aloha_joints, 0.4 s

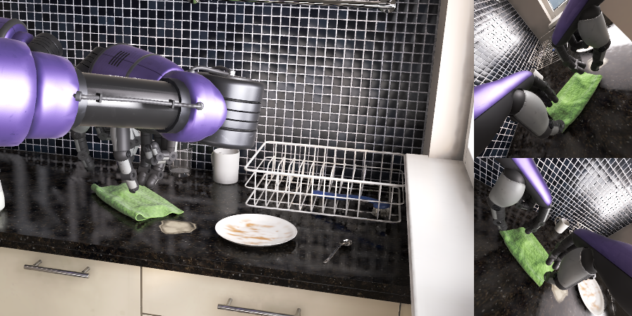R joints 83 -6 -91 95 -138 82 -102, 620 279 102, 4 1 -100, 91 42 4, 20, tips 26 59 218, 41 105 219, 11 105 219, -17 70 115, -37 68 104. L joints 75 86 -84 131 57 -50 39, 605 479 99, 3 1 -100, -95 30 -2, 61, tips 26 -38 217, 41 -126 220, 11 -126 219, -17 -70 115, -37 -68 104. Torso joints 506. Camera -12 -1170 614, 52 81 -27, 85 -53 4
[1.304, 1.493, -1.465, 2.290, 0.998, -0.881, 0.675, 0.36, 0.026, -0.038, 0.217, 0.041, -0.126, 0.220, 0.011, -0.126, 0.219, -0.017, -0.070, 0.115, -0.037, -0.068, 0.104, 1.441, -0.098, -1.592, 1.657, -2.411, 1.435, -1.774, 0.12, 0.026, 0.059, 0.218, 0.041, 0.105, 0.219, 0.011, 0.105, 0.219, -0.017, 0.070, 0.115, -0.037, 0.068, 0.104, 0.506]

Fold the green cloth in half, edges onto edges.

[1.327, 1.449, -1.460, 2.173, 1.305, -0.797, 0.199, 0.37, 0.027, -0.038, 0.217, 0.041, -0.125, 0.219, 0.011, -0.126, 0.219, -0.017, -0.070, 0.116, -0.037, -0.068, 0.104, 1.446, -0.012, -1.570, 1.722, -2.371, 1.377, -1.887, 0.12, 0.026, 0.059, 0.218, 0.041, 0.105, 0.219, 0.011, 0.106, 0.219, -0.018, 0.070, 0.115, -0.037, 0.068, 0.105, 0.506]
